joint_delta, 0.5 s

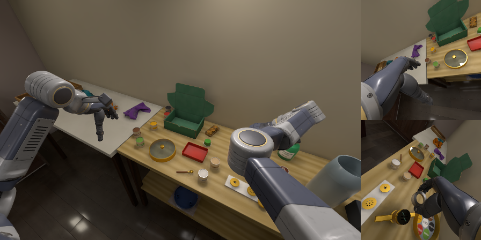R joints -11 83 88 59 -49 -104 -112, 585 -261 881, 0 0 -100, 38 93 0, 39, tips 14 21 124, 24 74 125, 6 75 125, -10 43 56, -22 42 51. L joints 58 71 -51 101 57 -97 23, 517 307 1016, 0 0 -100, -100 0 0, 96, tips 15 12 123, 21 -106 124, 4 -106 125, -13 -107 122, -28 -104 102. Torso joints 515. Base. Camera 120 8 1387, 77 7 -63, 9 -100 0

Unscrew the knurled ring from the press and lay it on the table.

R475463520344531644593485t504535488i498481495m500481494r500500500l500500500 L500501500500500499500500 B500500500
